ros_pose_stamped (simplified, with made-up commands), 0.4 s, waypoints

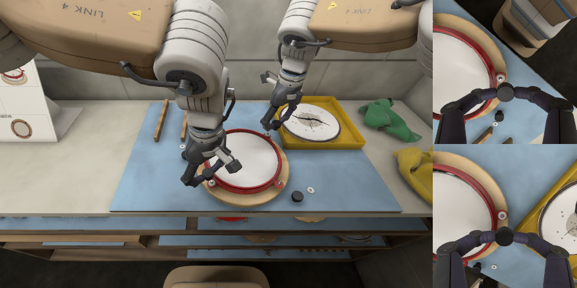R 514 -178 100, -1 0 -100, 57 -82 0, 21, tips 0 -20 129, 0 18 130. L 342 19 99, 0 0 -100, -67 74 0, 21, tips 0 20 129, 0 -18 130. Base. Head 0 49. Camera 109 0 483, 66 0 -75, 0 -100 0
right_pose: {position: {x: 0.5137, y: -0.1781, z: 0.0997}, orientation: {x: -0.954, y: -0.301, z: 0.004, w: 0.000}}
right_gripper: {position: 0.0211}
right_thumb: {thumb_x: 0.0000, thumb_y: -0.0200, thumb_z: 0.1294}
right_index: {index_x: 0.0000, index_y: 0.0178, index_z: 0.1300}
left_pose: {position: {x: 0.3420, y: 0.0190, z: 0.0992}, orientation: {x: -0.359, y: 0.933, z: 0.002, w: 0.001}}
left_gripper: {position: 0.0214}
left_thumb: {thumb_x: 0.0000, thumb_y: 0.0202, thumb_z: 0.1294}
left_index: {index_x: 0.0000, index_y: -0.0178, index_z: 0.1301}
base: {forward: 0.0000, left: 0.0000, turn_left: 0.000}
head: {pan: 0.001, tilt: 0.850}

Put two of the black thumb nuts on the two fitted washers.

right_pose: {position: {x: 0.5222, y: -0.1629, z: 0.0998}, orientation: {x: -0.943, y: -0.333, z: -0.001, w: -0.001}}
right_gripper: {position: 0.0072}
right_thumb: {thumb_x: 0.0000, thumb_y: -0.0129, thumb_z: 0.1261}
right_index: {index_x: 0.0000, index_y: 0.0070, index_z: 0.1246}
left_pose: {position: {x: 0.3471, y: 0.0115, z: 0.0989}, orientation: {x: -0.485, y: 0.875, z: -0.001, w: 0.001}}
left_gripper: {position: 0.0071}
left_thumb: {thumb_x: 0.0000, thumb_y: 0.0131, thumb_z: 0.1260}
left_index: {index_x: 0.0000, index_y: -0.0076, index_z: 0.1251}
base: {forward: 0.0001, left: -0.0005, turn_left: 0.000}
head: {pan: 0.003, tilt: 0.851}
